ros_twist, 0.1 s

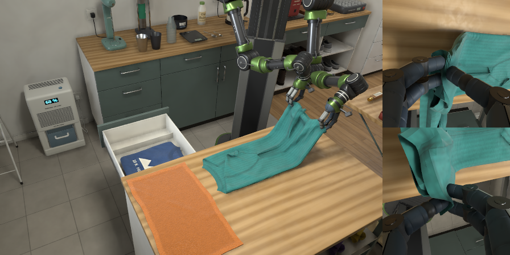R 387 188 1012, 18 -21 -96, 62 -73 28, 0, tips 0 -6 141, 12 7 144, -12 7 144. L 552 328 1013, 16 -19 -97, 63 -74 24, 0, tips 0 7 141, 12 -10 145, -12 -9 145. Base. Camera 1818 -25 1901, -77 -17 -62, -23 97 2

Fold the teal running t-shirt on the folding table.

right_twist: {linear: {x: -0.004, y: 0.003, z: 0.001}, angular: {x: 0.00, y: 0.00, z: 0.00}}
right_gripper: {position: 0.000}
right_thumb: {thumb_x: 0.000, thumb_y: 0.000, thumb_z: 0.000}
right_index: {index_x: 0.000, index_y: 0.000, index_z: 0.000}
right_middle: {middle_x: 0.000, middle_y: 0.000, middle_z: 0.000}
left_twist: {linear: {x: -0.003, y: 0.003, z: 0.001}, angular: {x: 0.00, y: 0.00, z: 0.00}}
left_gripper: {position: 0.000}
left_thumb: {thumb_x: 0.000, thumb_y: 0.000, thumb_z: 0.000}
left_index: {index_x: 0.000, index_y: 0.000, index_z: 0.000}
left_middle: {middle_x: 0.000, middle_y: 0.000, middle_z: 0.000}
cmd_vel: {linear: {x: 0.010, y: -0.009}, angular: {z: 0.00}}
